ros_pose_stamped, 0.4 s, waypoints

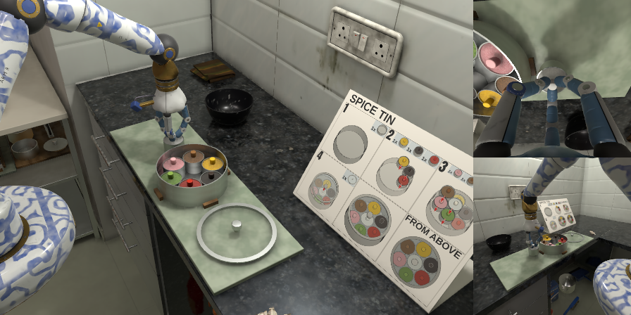R 551 154 82, 1 0 -100, 56 83 0, 9, tips 0 -12 146, 12 6 146, -11 7 146. Base. Camera 179 -788 766, 42 68 -61, 85 -52 0
pose: {position: {x: 0.5508, y: 0.1542, z: 0.0821}, orientation: {x: 0.294, y: 0.956, z: 0.000, w: 0.003}}
gripper: {position: 0.0090}
thumb: {thumb_x: 0.0000, thumb_y: -0.0117, thumb_z: 0.1463}
index: {index_x: 0.0115, index_y: 0.0062, index_z: 0.1464}
middle: {middle_x: -0.0108, middle_y: 0.0067, middle_z: 0.1465}
base: {forward: 0.0000, left: 0.0000, turn_left: 0.000}

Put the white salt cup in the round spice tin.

pose: {position: {x: 0.5473, y: 0.1262, z: 0.1496}, orientation: {x: 0.288, y: 0.957, z: -0.004, w: 0.003}}
gripper: {position: 0.0000}
thumb: {thumb_x: 0.0000, thumb_y: 0.0028, thumb_z: 0.1382}
index: {index_x: -0.0065, index_y: -0.0043, index_z: 0.1339}
middle: {middle_x: 0.0081, middle_y: -0.0049, middle_z: 0.1339}
base: {forward: 0.0001, left: 0.0000, turn_left: 0.000}
